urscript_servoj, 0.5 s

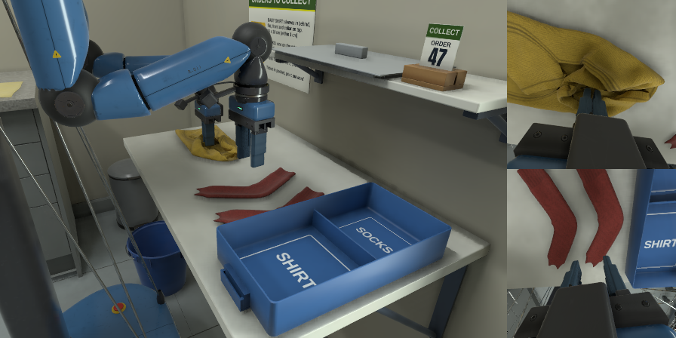R joints 9 -6 116 0 -110 -16, 386 -263 957, 0 0 -100, 12 -99 0, 41. L joints -17 2 88 0 -91 17, 434 110 852, 0 1 -100, 0 -100 -1, 5. Torso joints 806. Base. Camera 73 -860 1257, 43 79 -44, 88 -47 1
servoj([0.1557, -0.1025, 2.0257, 0.0014, -1.9267, -0.2764]) # right
rq_move(144) # right
servoj([-0.2949, 0.0428, 1.5379, -0.0076, -1.5845, 0.2969]) # left
rq_move(240) # left
set_torso([0.806])
set_base([0.000, 0.000, 0.0000])

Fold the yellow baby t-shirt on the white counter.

servoj([-0.3015, 0.0434, 1.5381, -0.0074, -1.5855, 0.3034]) # left
rq_move(254) # left
set_base([0.000, 0.000, -0.0002])
